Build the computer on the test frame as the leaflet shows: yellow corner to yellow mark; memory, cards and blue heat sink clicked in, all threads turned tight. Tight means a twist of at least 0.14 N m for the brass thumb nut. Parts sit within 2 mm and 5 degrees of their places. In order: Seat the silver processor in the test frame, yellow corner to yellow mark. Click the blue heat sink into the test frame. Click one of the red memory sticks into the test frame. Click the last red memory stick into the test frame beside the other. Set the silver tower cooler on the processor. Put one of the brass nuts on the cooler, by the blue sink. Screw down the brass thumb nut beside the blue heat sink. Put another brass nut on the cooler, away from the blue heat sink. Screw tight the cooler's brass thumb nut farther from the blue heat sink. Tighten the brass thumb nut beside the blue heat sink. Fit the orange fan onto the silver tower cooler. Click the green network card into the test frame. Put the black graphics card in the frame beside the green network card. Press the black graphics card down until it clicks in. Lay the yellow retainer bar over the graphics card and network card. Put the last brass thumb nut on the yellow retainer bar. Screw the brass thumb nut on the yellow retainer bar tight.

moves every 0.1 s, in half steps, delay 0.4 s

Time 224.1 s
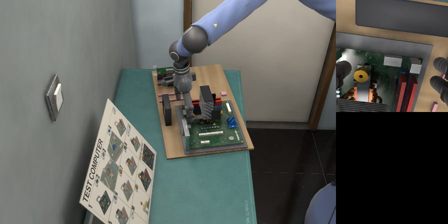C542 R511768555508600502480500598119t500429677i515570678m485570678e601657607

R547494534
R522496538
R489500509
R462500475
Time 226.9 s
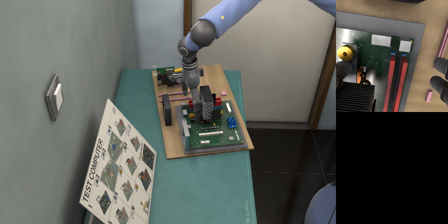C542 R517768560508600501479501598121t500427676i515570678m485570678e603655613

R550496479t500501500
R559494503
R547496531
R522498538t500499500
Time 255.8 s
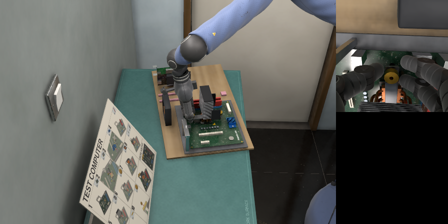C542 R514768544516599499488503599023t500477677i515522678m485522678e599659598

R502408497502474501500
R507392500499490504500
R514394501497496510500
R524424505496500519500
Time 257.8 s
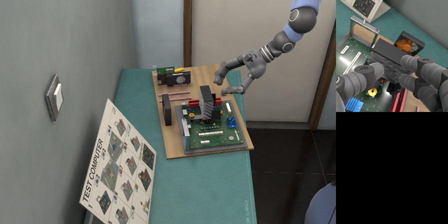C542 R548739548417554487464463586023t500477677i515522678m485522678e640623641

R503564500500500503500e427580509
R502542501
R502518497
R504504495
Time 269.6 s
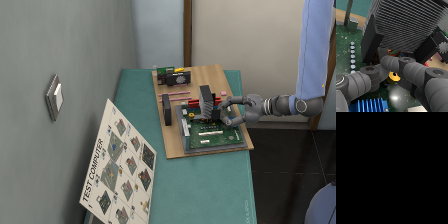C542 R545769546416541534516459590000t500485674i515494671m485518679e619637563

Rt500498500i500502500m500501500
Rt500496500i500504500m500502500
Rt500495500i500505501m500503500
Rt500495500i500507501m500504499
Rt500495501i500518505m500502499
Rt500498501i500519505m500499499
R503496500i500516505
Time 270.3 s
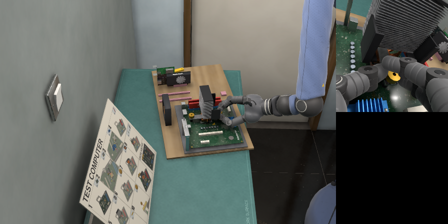C542 R545769546416541534516459590003t500483675i515496671m485521679e619637563

R502496501t500500501i500510503
R499496502500502500500
R499496502
hold
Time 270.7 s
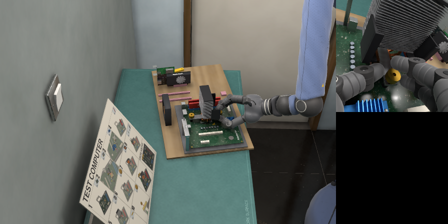C542 R545769546416541534516459590019t500477675i515514675m485523678e619637563

R503498500
hold
hold
R501498498500496500500
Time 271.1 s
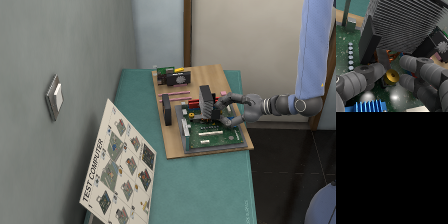C542 R544769547416542535517460590021t500477676i515520678m485522678e619637564

R503498500500484500500
R505496504500470500500
R505498506500462500500
R504498505500460500500
R505498504500460500500
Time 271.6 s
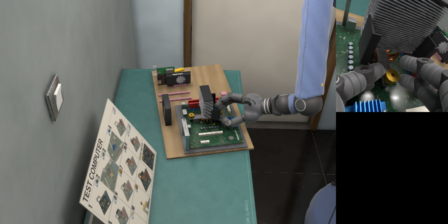C542 R544769547415542533515459590021t500477676i515521678m485521678e619637564

R505496504500460500500e501492649
R505496504500464500500e506496652
R504496501500470500500
R503498500498474499500
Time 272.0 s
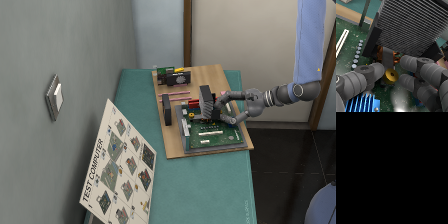C542 R545769547409541507488459590021t500477676i515521678m485521678e618634587

R503498500498474499500
R504498501498474499500
R504496501498474499500
R503496500500476500500t500501500
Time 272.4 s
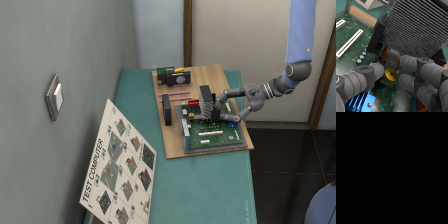C542 R545769548410541489471458586022t500477676i515521678m485521678e619633608

R503494500499484502500e515546599
hold
hold
hold
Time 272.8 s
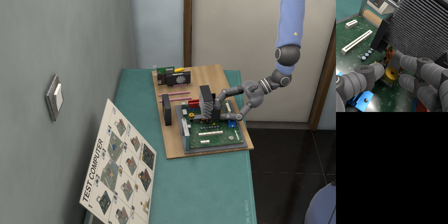C542 R546769548413542473455459579022t500477676i515521678m485521678e622645648

R502498497t500505500i500496500m500495500e496520522
Re495528528
R501498496t500502500m500495500e494532533
Rt500499500i500496501m500499500e494532533
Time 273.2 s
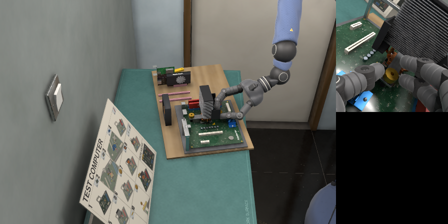C542 R546768548414541470453459578021t500478676i515521678m485521678e623646652

Ri500496501e495532531
Ri500496500e495532528
Ri500494500
Ri500494500
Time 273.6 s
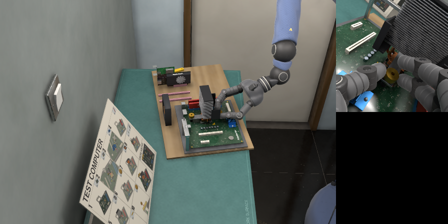C542 R546769548414541470453459578016t500479677i515517678m485518679e622651657

Ri500494500
R502498497500502500500t500507498i500496498m500494498
R502500497501510498500t500518492i500489494m500485494
R502498494501518498500t500519492i500489494m500484494
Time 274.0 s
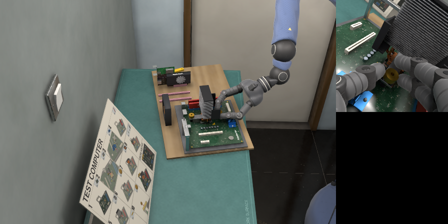C542 R545769548414541470453459578014t500478677i515512678m485519679e621654660

R500498493500524500500t500518492i500491495m500483493
R501496496502526501500t500519491i500493496m500479491
R501496496502526501500t500522489i500493496m500475489
R500496497502528501500t500525487i500491495m500472487
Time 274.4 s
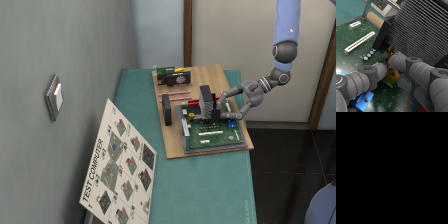C542 R546769547413542475457459581004t500483675i515501674m485518678e619649649

R500496497502530501500t500528485i500490494m500469485
R500496497502534501500i500490494e496480332
R497494498502536501500t500530484i500489494m500467484
R495494496502540501500
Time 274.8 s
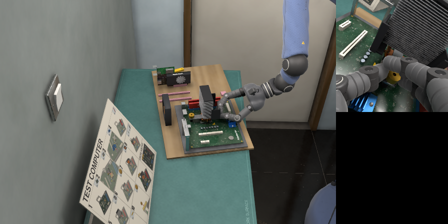C542 R545769547410542490472460587001t500484675i515496671m485519679e615640618

R498496496502542501500
R498496496502542501500e514506375
R500496497502538501500e530494376
R501496498502524501500
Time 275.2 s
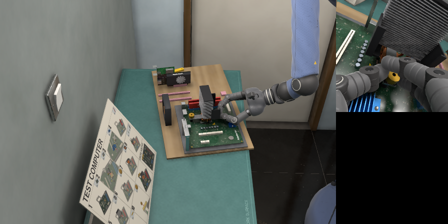C542 R545769547410542513494460591000t500485674i515494671m485517678e615637587

Re507500473
Rt500528485m500466483
hold
R500496503
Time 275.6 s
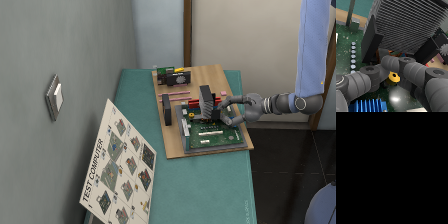C542 R545769546415541533515459590000t500486674i515494671m485518679e618637567

hold
R503498500500500500500
hold
hold
hold
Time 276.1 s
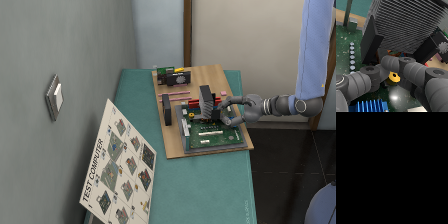C542 R545769546416541534517459590000t500486674i515494671m485518679e619637563

R501498498500500500500
Rt500528486m500465482
hold
Rt500527486i500491494
Rt500524488i500491495m500468484
Rt500510495i500497498m500485494
Rt500498500i500502500m500501500
Rt500496500i500504500m500502500
Rt500496500i500505500m500503500
Rt500495500i500505501m500503500
Rt500495501i500515504m500503500
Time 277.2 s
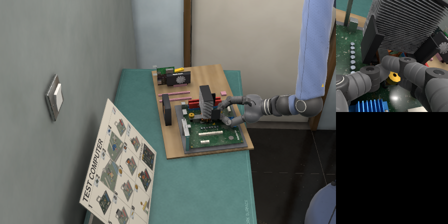C542 R545769546415541534516459590000t500485674i515495671m485519679e619637563

Rt500497501i500518505m500500499
Rt500498502i500517505
R503496500i500511503m500498499
R502496501i500506502
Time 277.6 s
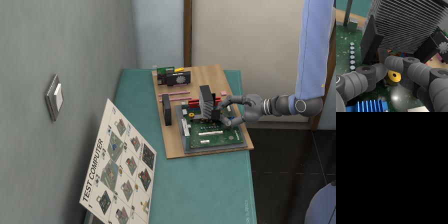C542 R544769546416541534517459590011t500479675i515502672m485523679e619637563

R500496503500502500500i500504501
Ri500502501
hold
hold
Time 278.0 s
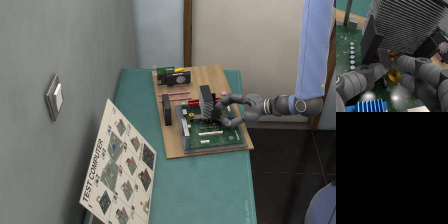C542 R545769546416541534517459590021t500477677i515519677m485522678e619637563

R504498501500484500500
R505498504501466498500
R505498506501460498500
R505498506498460499500
R505498504498460499500
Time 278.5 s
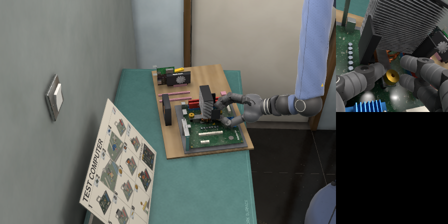C542 R544769547416541534516459590022t500477677i515521678m485522678e619636566

R505496504500460500500e501492646
R505496504499464502500e506498645
R504496501499470502500
R503498502498474499500
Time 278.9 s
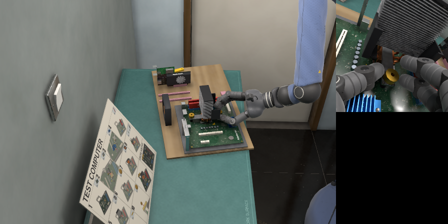C542 R545769547410542510490459591022t500477677i515521678m485522678e618633588

R504498501498474499500
R504496501498474499500
R503496500500472500500
R503496500500476500500t500501500
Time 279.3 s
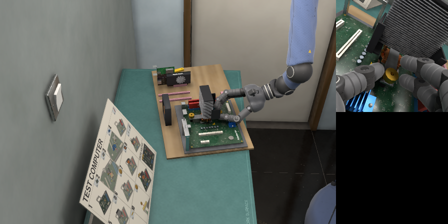C542 R545769548410541489470459586022t500477677i515521678m485522678e619634616

hold
hold
R502496494500496500500
hold
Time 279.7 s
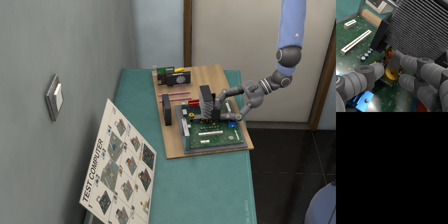C542 R545769548413542474456459580022t500477677i515521678m485522678e622645648

hold
hold
hold
hold
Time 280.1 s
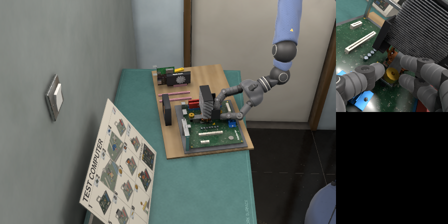C542 R546769548414542470453459578021t500478677i515521678m485521678e623647653

R501498496
hold
hold
hold
Rt500505500i500495500m500495500e496514512
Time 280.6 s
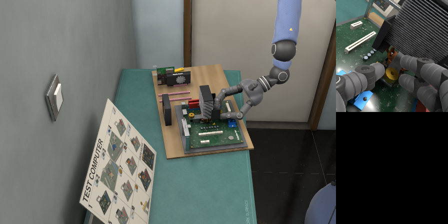C542 R546769548414542470452459578021t500478677i515521678m485521678e623647653

R502496497499502502500e493524520
Rt500505500m500495500e493530527
Rt500500499i500495500m500499500e495530531
Ri500495500e495530531
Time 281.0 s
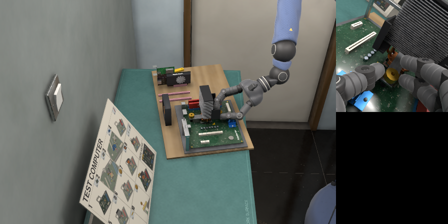C542 R546769548414542470452459578019t500479677i515520678m485521678e623647653

Ri500495500e495530528
Ri500495500
Ri500495500
Ri500495500
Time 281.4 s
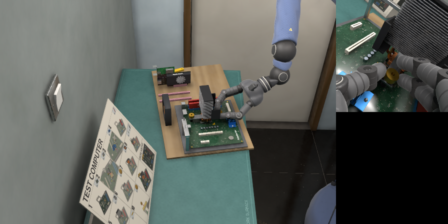C542 R546769548414541470453459578014t500480677i515514678m485519679e621653658

R502498497t500512495i500492496m500488496
R502500497500510500500t500525489i500483491m500478491
R502500494501518498500t500529485i500481489m500474488
R501498491503524500500t500529485i500485491m500473487
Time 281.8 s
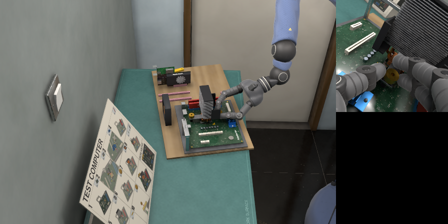C542 R545769548414541470453459578012t500480676i515509678m485519679e621654659

R501496496502526501500i500490494m500470485
R500496497500528500500t500527485i500490494m500467484
R498494499500528500500
R498496499502530501500t500528485i500489494m500466484
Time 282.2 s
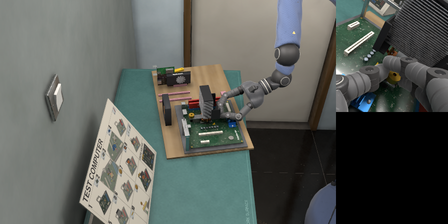C542 R546769547412542479461459583000t500486674i515496671m485519679e617646641

R498496499502534501500e496480327
R498496496502538501500
R498496496502540501500
R497496498502542501500
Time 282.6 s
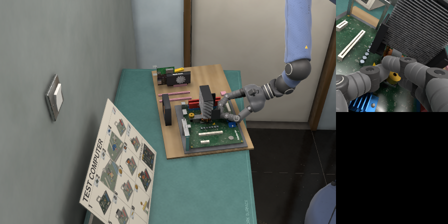C542 R545769547409542495476460588000t500486674i515495671m485519679e614639610

R497496498502544501500m500465482e514508375
R497496498502540501500e528498375
R501496498502524501500e524496419
hold
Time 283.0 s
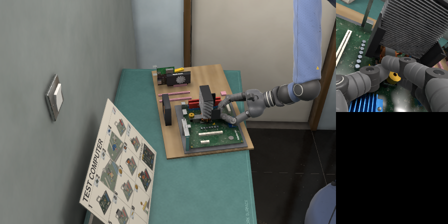C542 R545769546411542515497460591000t500486674i515495671m485520679e615637586

hold
R502498501500500500500
hold
hold
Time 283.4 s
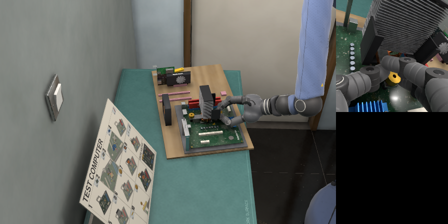C542 R544769546416541534517460590000t500486674i515494671m485519679e619637564

hold
hold
R501498498500500500500m500464482
hold
Rt500527485i500491494
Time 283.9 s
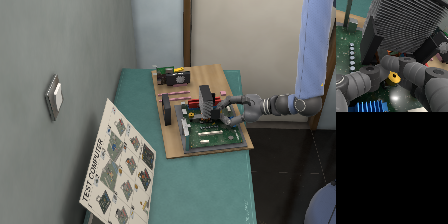C542 R544769546415541534516460590000t500486674i515494671m485519679e619637564

Rt500526486i500490494m500464481
Rt500517492i500494496m500475489
Rt500503498i500500499m500494498
Rt500497500i500503500m500501500
Rt500496500i500504500m500502500
Rt500495500i500505501m500503500
Rt500495500i500509502m500503499
Rt500496502i500518505m500502499
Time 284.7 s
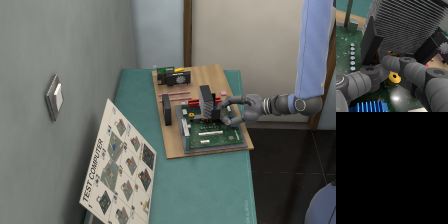C542 R544769546415541533516460590000t500485674i515496671m485520680e619637564

Ri500518505m500499499
R503496500i500515504m500498499
R504496501500502500500t500499501i500509503
R504496501501502498500
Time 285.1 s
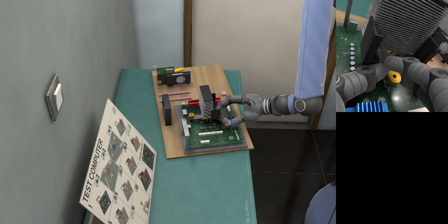C542 R544769546415541534516460590011t500479674i515503672m485523679e619637564

Rm500499500
Rt500501500
hold
hold
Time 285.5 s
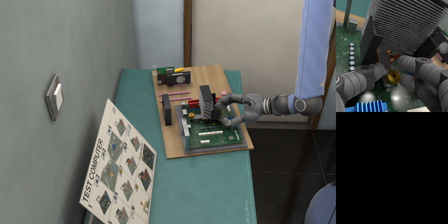C542 R544769547416542534517460590021t500477676i515520677m485522678e619637564

hold
hold
R502498501
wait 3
R503498500502488501500
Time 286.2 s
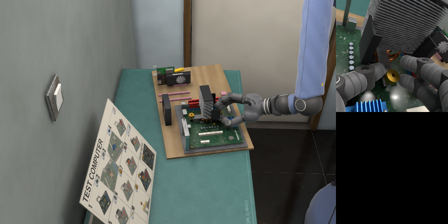C542 R544769547416542535517460590021t500478676i515521678m485521678e619637564

R503498502500474500500
R505498504500466500500
R504496505500466500500
R505498504500466500500
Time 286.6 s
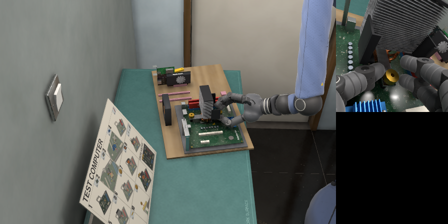C542 R544769547415542532514459590021t500478676i515521678m485521678e619636565

R505498504500466500500
R505498504498466499500e496500643
R503496502498468499500t500499500e507498641
R504494501499478502500
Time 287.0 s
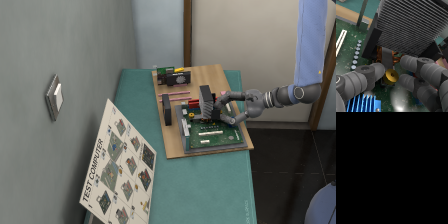C542 R545769547410542514495459591021t500478676i515521678m485521678e619634577

hold
hold
Rt500501500
Rt500504500i500496500m500495500
